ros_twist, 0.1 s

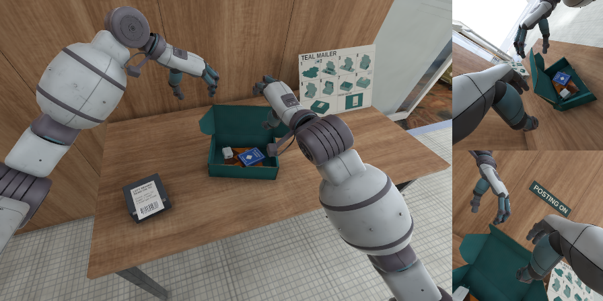R 716 -88 1075, 66 22 -72, 67 24 70, 83, tips 22 7 153, 30 111 155, 6 109 155. L 773 125 1085, 30 -4 -95, -17 98 -10, 77, tips 21 -9 153, 30 -106 155, 5 -107 155. Base. Head 2 48. Camera 192 2 1450, 67 3 -74, 4 -100 0

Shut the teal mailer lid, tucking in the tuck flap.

right_twist: {linear: {x: 0.061, y: -0.109, z: 0.041}, angular: {x: -0.21, y: 0.49, z: 0.51}}
right_gripper: {position: 0.079}
right_thumb: {thumb_x: 0.001, thumb_y: 0.017, thumb_z: 0.000}
right_index: {index_x: 0.000, index_y: -0.010, index_z: -0.001}
right_middle: {middle_x: 0.000, middle_y: 0.014, middle_z: -0.005}
left_twist: {linear: {x: 0.025, y: -0.040, z: 0.011}, angular: {x: -0.33, y: 0.27, z: 0.49}}
left_gripper: {position: 0.077}
left_thumb: {thumb_x: 0.000, thumb_y: 0.000, thumb_z: 0.000}
left_index: {index_x: 0.000, index_y: 0.000, index_z: 0.000}
left_middle: {middle_x: 0.000, middle_y: 0.000, middle_z: 0.000}
cmd_vel: {linear: {x: 0.000, y: 0.000}, angular: {z: 0.00}}
head: {pan: 0.00, tilt: 0.00}
